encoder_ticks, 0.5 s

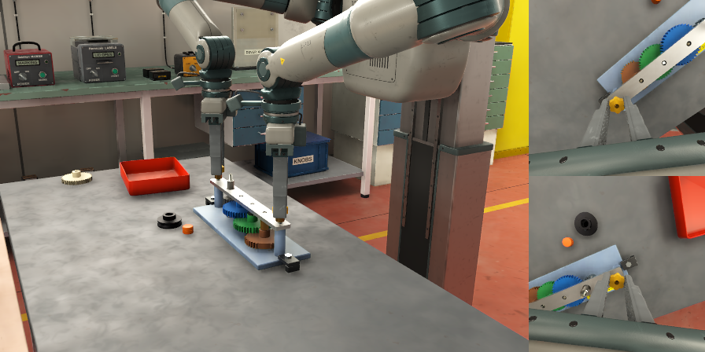R joints 104 23 -124 122 -94 60 -52, 476 -91 908, 0 0 -100, -52 -85 0, 27. L joints 97 43 -115 127 81 -71 53, 475 203 908, 0 0 -100, -52 -86 0, 27. Torso joints 745. Base. Camera 958 1064 1286, -44 -84 -30, -89 46 0
3232,2311,642,3436,979,2728,1453,27,3151,2540,735,3488,2973,1245,2647,27,745,0,0,2048

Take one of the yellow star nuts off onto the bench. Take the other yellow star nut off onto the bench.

3254,2301,627,3439,994,2708,628,0,3129,2549,776,3492,2973,1212,3472,0,742,0,0,2048
